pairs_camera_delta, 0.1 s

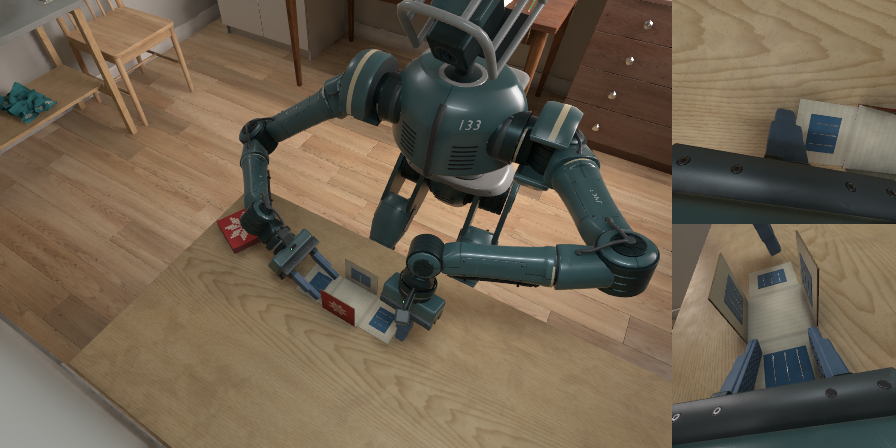R -26 134 1010, 71 70 1, -60 62 -50, 55. L 133 220 914, -11 79 61, -78 -45 44, 0. Base. Camera 878, -3 -64 -77

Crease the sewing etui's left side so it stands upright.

R: position x=+0 y=+5 z=+7 rotation rx=+0.7 ry=-0.8 rz=+0.4 | L: position x=-1 y=+11 z=+13 rotation rx=-0.4 ry=+0.4 rz=-0.5 grip=+1 | base forward=+0 left=+0 turn_left=+0.0
